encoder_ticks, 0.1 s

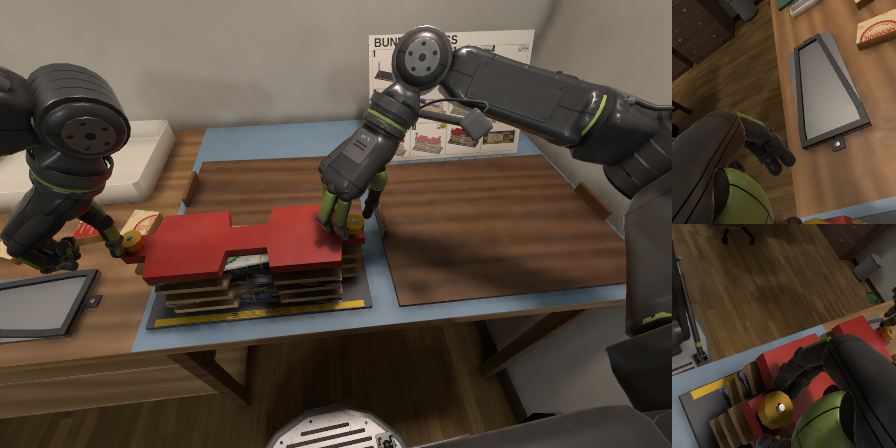R joints 93 43 -81 103 126 -80 -59, 381 -93 162, 1 1 -100, -49 87 0, 40, tips 15 19 125, 24 74 126, 6 74 125, -10 40 66, -21 39 60. L joints 133 39 -129 116 104 -105 161, 388 279 163, 1 0 -100, 17 -98 1, 42, tips 7 -17 124, 23 -74 125, 6 -74 125, -10 -40 67, -22 -39 60. Torso joints 309. Base. Head -10 49. Camera 97 -14 494, 64 -12 -76, -18 -98 0
3108,2535,1126,3218,3484,1138,1377,40,15,19,125,24,74,126,6,74,125,-10,40,66,-21,39,60,3558,2494,580,3364,3233,859,3882,42,7,-17,124,23,-74,125,6,-74,125,-10,-40,67,-22,-39,60,309,0,0,2048,1931,2608

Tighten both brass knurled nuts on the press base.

3107,2535,1126,3216,3484,1137,1376,40,15,19,125,24,74,126,6,74,126,-10,40,66,-21,39,59,3536,2470,584,3304,3222,860,3854,36,14,-23,124,24,-74,125,6,-74,125,-10,-40,67,-21,-39,60,309,0,0,2048,1931,2608
